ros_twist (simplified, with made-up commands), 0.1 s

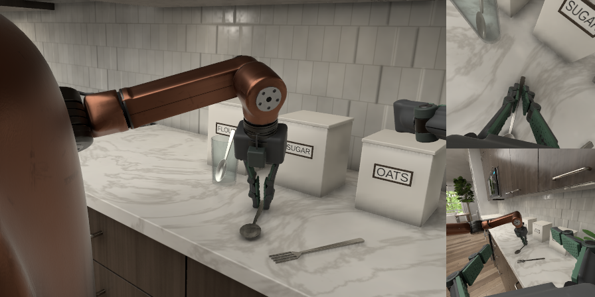R 504 -206 312, 52 85 -7, 84 -50 21, 138. L 772 175 24, 35 16 -92, 41 -91 0, 10. Camera 91 -266 352, 75 61 -26, 64 -77 4

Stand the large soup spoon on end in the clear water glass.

right_twist: {linear: {x: 0.000, y: 0.001, z: 0.000}, angular: {x: 0.00, y: 0.00, z: 0.00}}
right_gripper: {position: 0.138}
left_twist: {linear: {x: 0.016, y: -0.004, z: 0.200}, angular: {x: 0.03, y: -0.52, z: -0.20}}
left_gripper: {position: 0.000}
